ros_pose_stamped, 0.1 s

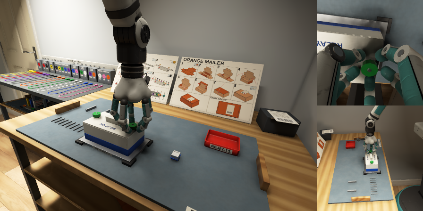R 544 -90 103, 0 0 -100, -86 -52 0, 35, tips 0 -25 146, 24 -7 147, 15 21 146, -15 20 146, -24 -8 146. Base. Camera 166 -254 338, 90 21 -38, 25 -97 5
pose: {position: {x: 0.5442, y: -0.0900, z: 0.1025}, orientation: {x: 0.871, y: -0.491, z: 0.001, w: 0.000}}
gripper: {position: 0.0347}
thumb: {thumb_x: 0.0000, thumb_y: -0.0253, thumb_z: 0.1463}
index: {index_x: 0.0243, index_y: -0.0073, index_z: 0.1465}
middle: {middle_x: 0.0151, middle_y: 0.0208, middle_z: 0.1462}
ring: {ring_x: -0.0152, ring_y: 0.0199, ring_z: 0.1461}
little: {little_x: -0.0242, little_y: -0.0077, little_z: 0.1464}
base: {forward: 0.0000, left: 0.0000, turn_left: 0.000}

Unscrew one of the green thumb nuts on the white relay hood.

pose: {position: {x: 0.5433, y: -0.0903, z: 0.1036}, orientation: {x: 0.882, y: -0.472, z: 0.001, w: 0.001}}
gripper: {position: 0.0277}
thumb: {thumb_x: 0.0000, thumb_y: -0.0213, thumb_z: 0.1463}
index: {index_x: 0.0192, index_y: -0.0063, index_z: 0.1465}
middle: {middle_x: 0.0131, middle_y: 0.0178, middle_z: 0.1462}
ring: {ring_x: -0.0122, ring_y: 0.0169, ring_z: 0.1461}
little: {little_x: -0.0202, little_y: -0.0066, little_z: 0.1464}
